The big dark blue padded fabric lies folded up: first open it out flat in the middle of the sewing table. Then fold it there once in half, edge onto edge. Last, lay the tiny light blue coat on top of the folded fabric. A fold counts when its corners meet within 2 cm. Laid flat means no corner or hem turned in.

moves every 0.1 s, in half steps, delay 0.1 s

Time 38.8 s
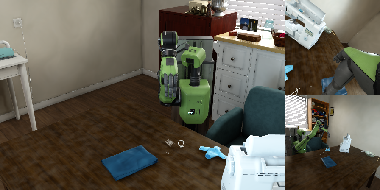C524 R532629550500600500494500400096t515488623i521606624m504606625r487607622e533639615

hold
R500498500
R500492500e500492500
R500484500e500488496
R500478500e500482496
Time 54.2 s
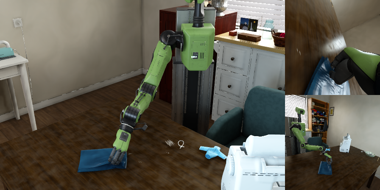C524 R467705525457590496494492400000t516546619i521560624m504561624r488560622e506665621

R500500506
R500500504500500500500m501491497r500498500
Rt502519491
Ri499482493
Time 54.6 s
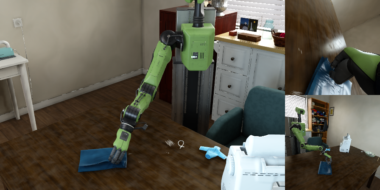C524 R467705526456590496494492400000t517546619i521560624m504561625r488557622e506666622

Rt502519490m501490496
Rt502520490i499481493r500499500
hold
Ri499480492r500499500
R500500502t502521489m500489496r500498500
R500490506498500500500
R498478514498502502500
R499464522496504502500i499480492m500489495
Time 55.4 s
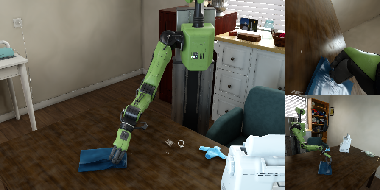C524 R468704526456590495494492401000t517546620i521560625m504561625r488555622e505667623

R499452526496506502500
R499454526496506502500t502522488
R499460522i497479491m501489495
R500478514r500499500
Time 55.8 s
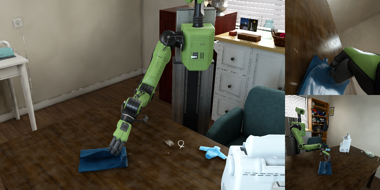C524 R467695531455589494491489401000t518546620i523559625m503560625r488554622e503669628

R500492504m501489495
R500500500500500500500
hold
hold
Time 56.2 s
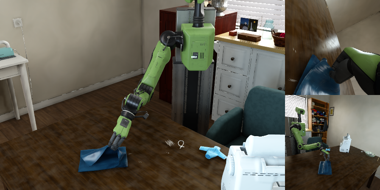C524 R467692533454589494490488401000t516547620i516560625m504558625r488553622e502670629

hold
hold
hold
hold
R498484512498502500500
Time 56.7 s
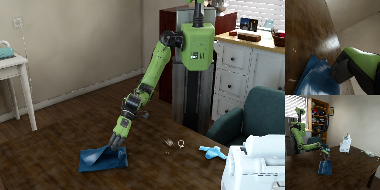C524 R467692533454589494490488401000t516547620i516560625m503558625r488553622e502670629

R499470528496506500500
R497460552492510502500
R496456568488512502500
R494466582488514500500
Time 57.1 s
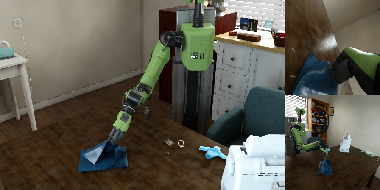C524 R467686539453588493486485402000t516547620i516560625m503558625r488553622e499671634

R494480588486516500500
R495494590486516498500
R495506590486514496500
R494526586484512492500
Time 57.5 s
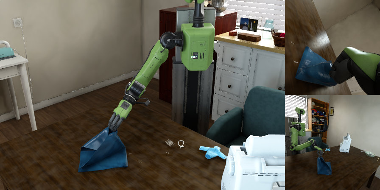C524 R466681557452587489475475406000t516547620i516560625m504558625r488553622e488674653

R494544578484510486500
R494558566481506481500
R494562554481500477500
R495554538483496476500
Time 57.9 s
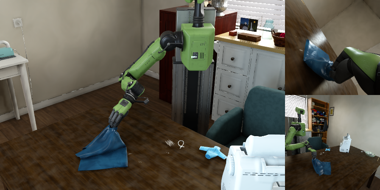C524 R465690574459589480466465413000t516547620i516560625m504558625r488553622e475666677

R497544526487494476500
R498530516491494480500
R500518510494496486500
R500510506498498492500
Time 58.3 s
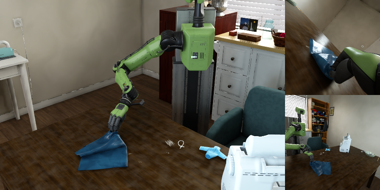C524 R464699580475592470464462415000t516547620i516560625m504558625r488553622e467654687

hold
hold
hold
R500498502498498496500t503519491i504479492m501491496
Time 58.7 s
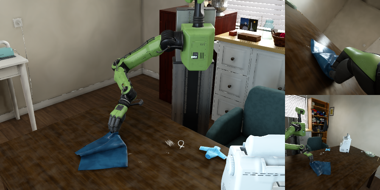C524 R464701581479593469463463415000t516547620i516560625m504558625r488553622e466652688

R500498506498498494500t501506497i504486495m501496498r500504500
R500498506500498494500t498491503i502498499m500502500r500508500
R500498506t496485504i500501500m500507502r500508500
R500498504502500500500t496481504i500506500m500511502r500509500
